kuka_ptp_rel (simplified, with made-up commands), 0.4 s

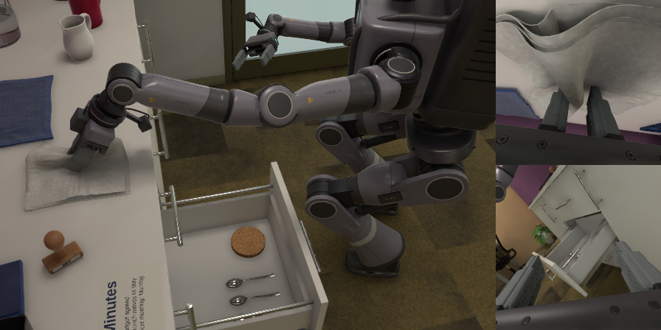R joints 15 26 -20 99 -74 59 -45, 445 -77 312, 19 98 -8, 88 -21 -44, 94. L joints 92 37 -46 27 43 -73 9, 669 567 480, 55 27 -79, -43 90 1, 26. Torso joints 95. Camera 185 1160 1181, 15 -67 -73, -98 -21 0

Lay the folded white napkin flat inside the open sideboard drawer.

L: PTP_REL {A1 -0.51, A2 0.44, A3 0.13, A4 1.11, A5 0.05, A6 -0.02, A7 0.30}
L: GRIP(8.0)
